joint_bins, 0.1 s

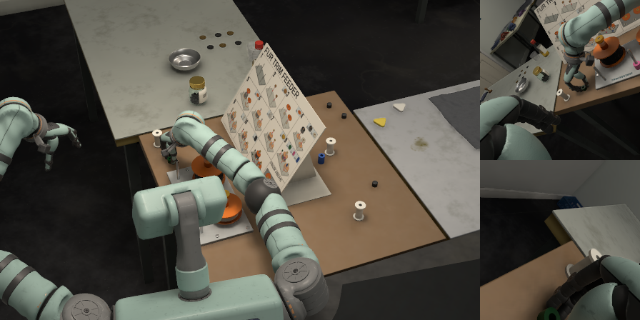R joints 108 25 -48 42 79 -77 37, 804 -29 14, 0 1 -100, 93 36 0, 14, tips 13 25 105, 17 52 106, 3 52 106. L joints 120 81 -52 87 141 -105 30, 610 244 252, -1 0 -100, -71 71 0, 81, tips 13 11 103, 18 -89 104, 4 -89 106. Torso joints 43. Base. Camera -731 103 1428, 71 -16 -68, -21 -98 0

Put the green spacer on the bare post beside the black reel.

128 128 128 127 128 129 127 0 128 128 128 128 129 127 128 130 128 128 128 128 128 128 128 128 255 128 128 128 128 128 128 128 128 128 128 128 128 128
